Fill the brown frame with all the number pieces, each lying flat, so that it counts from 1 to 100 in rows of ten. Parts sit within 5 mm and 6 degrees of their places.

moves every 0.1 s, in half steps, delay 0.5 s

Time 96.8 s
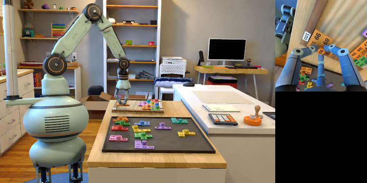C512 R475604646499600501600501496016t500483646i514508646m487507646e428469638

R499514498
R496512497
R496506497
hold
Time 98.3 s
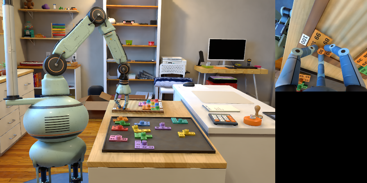C512 R475611646498600504600503497021t500481646i516510647m485508646e433473639

R500462496501500502500t500497500i503502500m497502500
R504460480501506502500t500496500
R510468462500514500500t500497500m497502501
R516476438497522499500
R520484419497530499500
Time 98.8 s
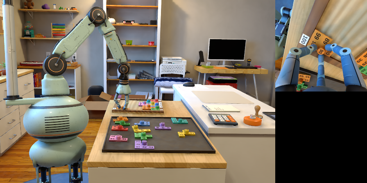C512 R475610646497600504600503497026t500479646i519511647m482510646e432472639

R522492404497536499500
R525498396497538499500
R526502394497538499500
R526502394497538499500
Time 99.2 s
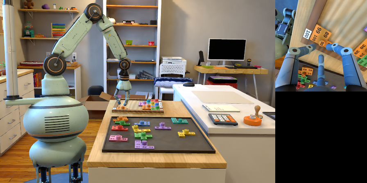C512 R476602640498600505599503490033t500475646i521512647m479512646e429467633

R526500394496538500500
R527500396496538500500
R527502396496538500500
R526500394496538500500
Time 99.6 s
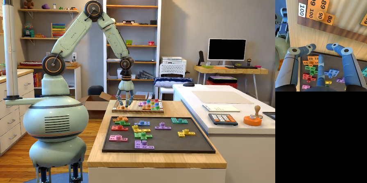C512 R481601618499600504593502463033t500475646i521513647m478513647e434466621

R526500394496538500500
R527504396497538499500
R525506401498536501500
R521510412496532502500
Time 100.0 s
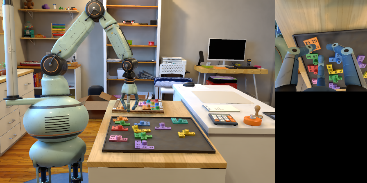C512 R487601595500600503579502438033t500475646i521513647m478513647e439468608

R517516431496526500500
R513520454497518499500
R506512475
R503504492
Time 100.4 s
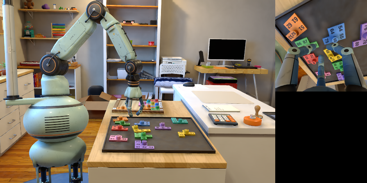C512 R492601572500600501558501418033t500475646i521513647m478513647e444472594

R500500500
R500500500500502500500
R500500500
hold
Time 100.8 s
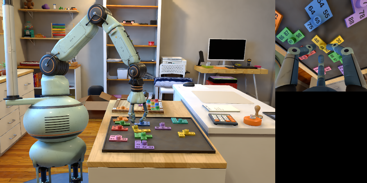C512 R495605558500600500543500410033t500475646i521513647m478513647e447476587

hold
hold
R497516499t500502500i497498499m504498499
R495530498t500505498i493496497m507496497
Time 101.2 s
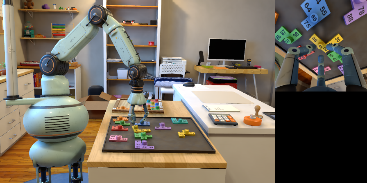C512 R496605558500600500542500409033t500475646i521513647m478513647e447476587

R496534500500498500500t500505500i496497500m505497500
R498530501
R500520500t500502501i499499501m502499501
Rt500504500i497498500m504498500
Rt500504500i496498500m504497500
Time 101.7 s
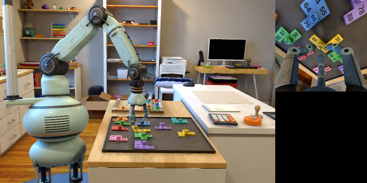C512 R495607558500600500542500409030t500476646i520512646m480512646e449478586

R500498500t500499500m504497500
R500488500t500501499i498499499m502499499
R500474500t500505498i494497497m506497497
R500462500t500507497i494496496m506497496
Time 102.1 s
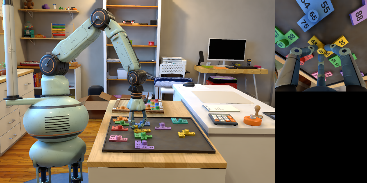C512 R495612558500600500543500410021t500481646i517509646m485509646e451480585

R499458503t500505498i495497497m505498497
R502466517500502500500
R502476537m504497498
R505484560498504501500
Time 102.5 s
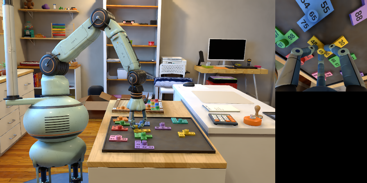C512 R495611558500600500543500410018t500482646i515509647m487508647e449479586

R507490577498506501500
R508494589500506500500
R507498597502506499500
R507500601502508499500
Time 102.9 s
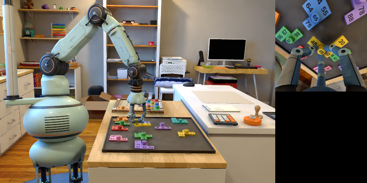C512 R495603560500600500542500409017t500483646i515509646m487508646e446474590

R507500601500508500500t500505498i495496497m505497497
R509500600501506502500
R509500600503506501500i494495497m506496497
R509500600502506499500t500506498
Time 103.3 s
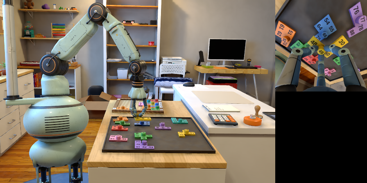C512 R497601578500600499538499408017t500483646i515509646m487508646e444472602

R509500600500506500500i493495497m506496497
R508500598500508500500
R508500598502508499500
R509500600502506499500
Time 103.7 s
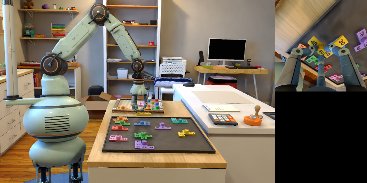C512 R498601597500600499534499406016t500483646i515508646m487508646e444472612

R509502600502506499500
R507506595500506500500
R508508583500506500500
R506510566
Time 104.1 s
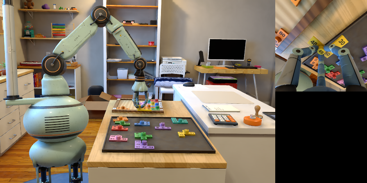C512 R501601622500600499528499404016t500483646i515508646m487508646e442474626

R504514545503504501500
R502510521
hold
R500500500
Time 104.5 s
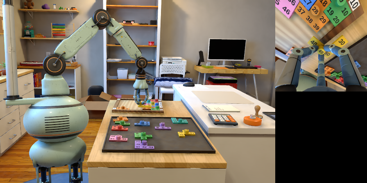C512 R503602643500600499524499403016t500483646i515508646m487508646e441479636

hold
R500500500
R496500500503502496500
R490500498505506493500
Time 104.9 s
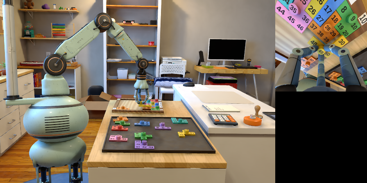C512 R503604651499600500521500402016t500483646i515508646m487508646e442481639

R492508497
R497516499
R500520500
R500516500
R500514500
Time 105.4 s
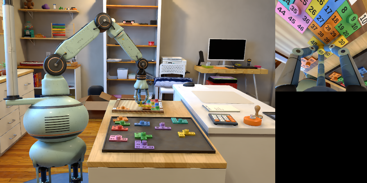C512 R503604652501600501520501402016t500483646i515508646m487508646e441480639

R500514500i494494496
R503514501
R504512500
hold
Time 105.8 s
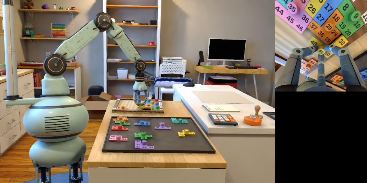C512 R502607651503600502519502402016t500483646i515508646m487508646e442481639

hold
R500500500
hold
Rt500505497i495496497m504497498
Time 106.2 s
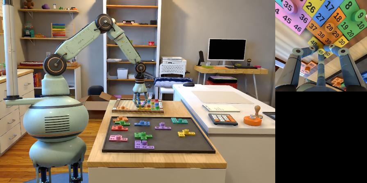C512 R503610651502600502519502402016t500483646i515508646m487508646e444483640

Rt500502499i498499499m501499499
Rt500499500i501500500m499501500
Rt500497500i503501500m497502500
Rt500496500i503501500m497502500
Ri502501500
